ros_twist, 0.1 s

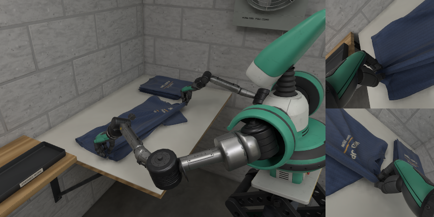R 663 -298 852, 5 3 -100, 100 5 5, 0, tips 16 40 125, 22 52 126, 2 55 129, -13 47 121, -27 49 110. L 679 309 833, 3 -3 -100, -99 -17 -2, 0, tips 17 -40 124, 21 -55 126, 5 -53 125, -13 -47 122, -28 -49 109. Base. Camera -108 897 1563, 55 -69 -47, -78 -63 1

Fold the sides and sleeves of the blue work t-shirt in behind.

right_twist: {linear: {x: -0.051, y: -0.005, z: -0.005}, angular: {x: 0.00, y: 0.00, z: 0.00}}
right_gripper: {position: 0.000}
right_thumb: {thumb_x: 0.000, thumb_y: 0.000, thumb_z: 0.000}
right_index: {index_x: 0.000, index_y: 0.000, index_z: 0.000}
right_middle: {middle_x: 0.000, middle_y: 0.000, middle_z: 0.000}
right_ring: {ring_x: 0.000, ring_y: 0.000, ring_z: 0.000}
right_little: {little_x: 0.000, little_y: 0.000, little_z: 0.000}
left_twist: {linear: {x: -0.034, y: -0.007, z: -0.002}, angular: {x: -0.01, y: 0.04, z: -0.09}}
left_gripper: {position: 0.000}
left_thumb: {thumb_x: 0.000, thumb_y: 0.000, thumb_z: 0.000}
left_index: {index_x: 0.000, index_y: 0.000, index_z: 0.000}
left_middle: {middle_x: 0.000, middle_y: 0.000, middle_z: 0.000}
left_ring: {ring_x: 0.000, ring_y: 0.000, ring_z: 0.000}
left_little: {little_x: 0.000, little_y: 0.000, little_z: 0.000}
cmd_vel: {linear: {x: 0.000, y: 0.000}, angular: {z: 0.00}}
